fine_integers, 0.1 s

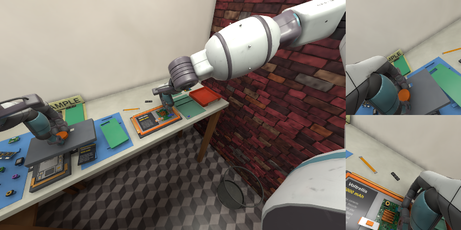R 656 -260 29, -1 -1 -100, 99 -13 -1, 0, tips 24 46 134, 27 68 136, 9 55 79. L 629 143 118, 2 -3 -100, -100 0 -2, 28, tips 21 -35 153, 33 -83 155, 9 -83 154. Base. Camera 248 -43 429, 60 -38 -70, -53 -85 0
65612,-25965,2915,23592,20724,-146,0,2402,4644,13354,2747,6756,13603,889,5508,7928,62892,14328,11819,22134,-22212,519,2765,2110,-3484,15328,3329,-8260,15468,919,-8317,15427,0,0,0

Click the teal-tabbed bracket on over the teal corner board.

65614,-25964,2764,23584,20726,-139,0,2497,5227,13096,2855,6161,13287,890,5510,7917,62916,14326,11832,22133,-22210,519,1258,2189,-4541,15146,3223,-7658,15336,927,-7908,15311,6,1,0
